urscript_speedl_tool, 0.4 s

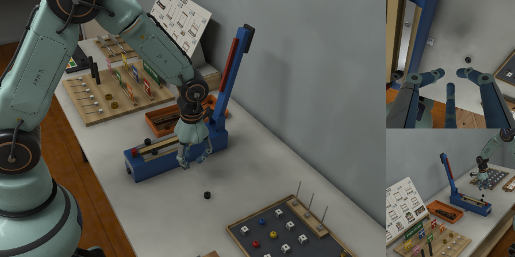R -4 738 791, 0 100 0, 42 1 -91, 28, tips 0 -22 147, 19 11 146, -19 11 147. Base. Camera 863, 0 62 78, 100 0 0

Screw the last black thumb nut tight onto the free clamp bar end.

speedl(in_tool([0.056, 0.118, 0.139, 0.00, 0.00, -0.24]), a=5)
rq_move(205)
set_thumb([0.000, 0.000, 0.000])
set_index([0.000, 0.000, 0.000])
set_middle([0.000, 0.000, 0.000])
set_base([0.000, 0.000, 0.000])
